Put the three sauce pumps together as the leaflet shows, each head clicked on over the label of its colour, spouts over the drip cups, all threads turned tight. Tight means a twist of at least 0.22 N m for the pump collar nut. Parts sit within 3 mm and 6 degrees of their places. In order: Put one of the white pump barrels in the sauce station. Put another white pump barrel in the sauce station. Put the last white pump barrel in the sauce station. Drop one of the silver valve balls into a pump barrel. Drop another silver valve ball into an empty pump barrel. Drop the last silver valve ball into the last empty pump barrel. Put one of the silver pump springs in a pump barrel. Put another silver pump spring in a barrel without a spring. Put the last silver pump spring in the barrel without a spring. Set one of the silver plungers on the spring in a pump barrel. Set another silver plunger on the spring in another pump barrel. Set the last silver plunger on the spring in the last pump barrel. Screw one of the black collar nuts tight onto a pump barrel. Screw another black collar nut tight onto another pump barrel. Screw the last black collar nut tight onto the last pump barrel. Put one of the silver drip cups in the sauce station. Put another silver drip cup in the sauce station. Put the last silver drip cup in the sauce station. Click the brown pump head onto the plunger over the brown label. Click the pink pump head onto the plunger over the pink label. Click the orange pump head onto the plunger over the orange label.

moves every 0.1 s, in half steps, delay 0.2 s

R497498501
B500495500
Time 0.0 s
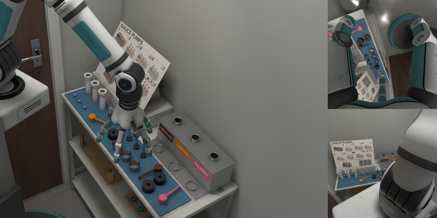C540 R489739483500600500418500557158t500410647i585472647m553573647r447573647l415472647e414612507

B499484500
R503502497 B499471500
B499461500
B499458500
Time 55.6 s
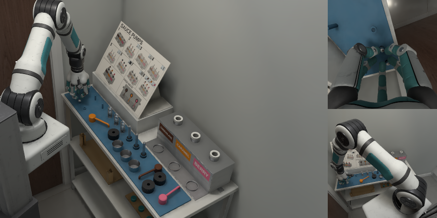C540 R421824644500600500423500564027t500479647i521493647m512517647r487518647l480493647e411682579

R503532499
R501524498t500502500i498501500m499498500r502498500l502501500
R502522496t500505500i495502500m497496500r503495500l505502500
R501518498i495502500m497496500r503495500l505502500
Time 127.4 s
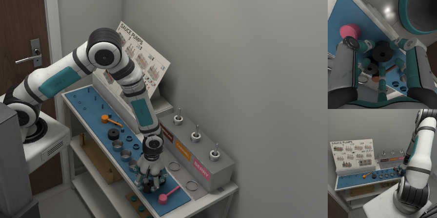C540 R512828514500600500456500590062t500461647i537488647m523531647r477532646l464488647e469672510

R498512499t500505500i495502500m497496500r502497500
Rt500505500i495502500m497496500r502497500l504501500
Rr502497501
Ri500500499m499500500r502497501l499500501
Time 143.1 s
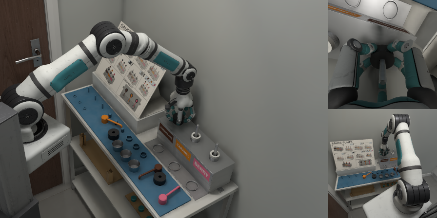C540 R541800586500600500533500595047t500468646i530490646m519525646r482525646l470490646e466683542

R498496499500602500500
R498496499500602500500
R498496499501600498500
R498496499501600498500
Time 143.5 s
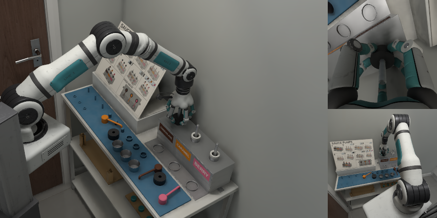C540 R541800586500600500585500553047t500468646i530490646m518525646r482525646l470490646e467683542

R498496499502600501500
R498496499502600501500
R498496499500600500500t500505498i494502498m496495498r504495498l506501498
R498496499500600500500t500499500i499500500m500499500r501500500l501500500
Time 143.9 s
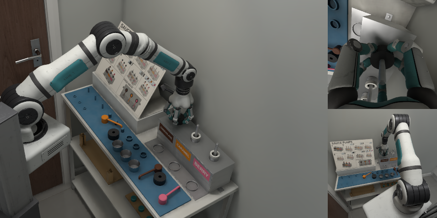C540 R541801586500600500595500470047t500468646i530490646m518525646r482525646l470490646e466683542

R498496499500582500500i501500500m500501500r500501500l499500500
R498496499500542500500t500499500m500501500
Rt500499500i501500500m500501500r499500500l499500500
Rm501501500r499500500l499499500
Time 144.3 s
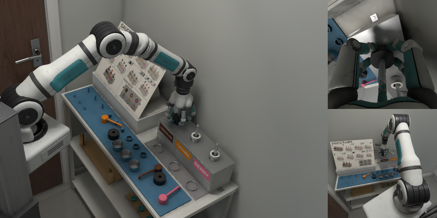C540 R541800586500600500572500430050t500467646i531490647m519527647r481527646l468490646e467683542

Rt500497500i503499500m502503500r498502500l497498500
R497498497500480500500
R497500497500440500500l499499500
R498500499500412500500t500499500i502499500r499501500l499500500
R498498499500402500500t500499500r499501500
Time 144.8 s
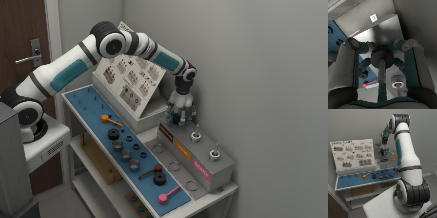C540 R541800586500600500580500440056t500464646i533489647m521529647r479529646l466488646e466682542

R498498499500400500500l499500500
R499498497500400500500i501500500
R499498497500400500500
R498498499500398500500
